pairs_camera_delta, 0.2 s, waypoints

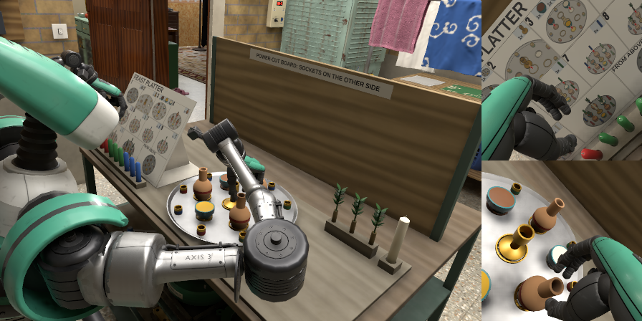R 2 84 943, -4 90 43, 63 -31 71, 35, tips 15 21 124, 24 71 125, 6 72 126, -10 40 66, -22 39 59. L -445 -152 1237, -8 89 45, -88 15 -45, 27, tips 15 -26 125, 24 -68 126, 6 -68 125, -10 -40 66, -21 -39 60. Base. Camera 620, 7 -89 -45

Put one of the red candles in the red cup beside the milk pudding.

R: position x=+9 y=-6 z=-18 rotation rx=-0.1 ry=+0.7 rz=+0.3 grip=-8 thumb thumb_x=+0 thumb_y=+5 thumb_z=+0 index index_x=+0 index_y=-4 index_z=+0 middle middle_x=+1 middle_y=-5 middle_z=+0 ring ring_x=+0 ring_y=+0 ring_z=+0 little little_x=+0 little_y=+0 little_z=+0 | L: position x=-11 y=+10 z=+6 rotation rx=-0.6 ry=+7.7 rz=+3.5 grip=+1 thumb thumb_x=+0 thumb_y=+0 thumb_z=+0 index index_x=+0 index_y=+0 index_z=+0 middle middle_x=+0 middle_y=+0 middle_z=+0 ring ring_x=+0 ring_y=+0 ring_z=+0 little little_x=+0 little_y=+0 little_z=+0 | base forward=+0 left=+0 turn_left=+0.0
